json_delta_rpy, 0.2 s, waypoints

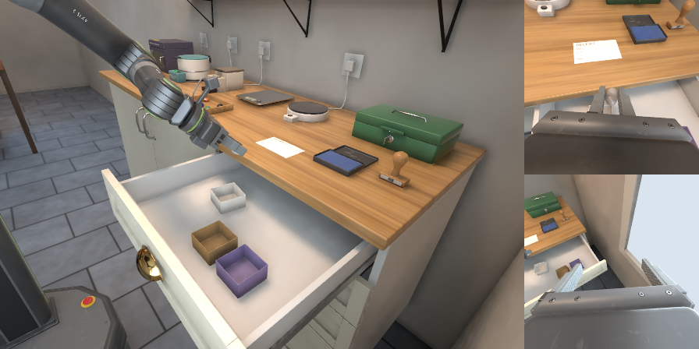R 620 126 448, 43 69 -58, 86 -50 5, 110. L 325 598 179, 22 74 -63, 96 -27 1, 22. Camera 825 226 465, -64 58 -50, 65 75 4

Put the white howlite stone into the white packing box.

{"right": {"position": {"x": 0.2, "y": 0.5, "z": -0.1}}, "left": {"position": {"x": -15.2, "y": -19.9, "z": -31.5}, "rotation": {"roll": -0.4, "pitch": 0.3, "yaw": 1.5}, "grip": 0.00}}
